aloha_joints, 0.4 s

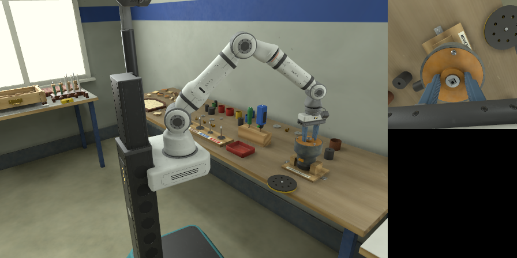R joints 27 37 91 0 52 76, 587 -263 929, 1 0 -100, -98 22 -1, 42. Torso joints 485. Base. Camera -399 -1061 1484, 41 82 -39, 89 -46 -4
[0.464, 0.653, 1.580, 0.001, 0.903, 1.328, 0.38, 0.485, 0.000, 0.000, 0.000]

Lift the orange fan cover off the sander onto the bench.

[0.464, 0.651, 1.583, 0.001, 0.902, 1.328, 0.33, 0.485, 0.000, 0.000, 0.000]
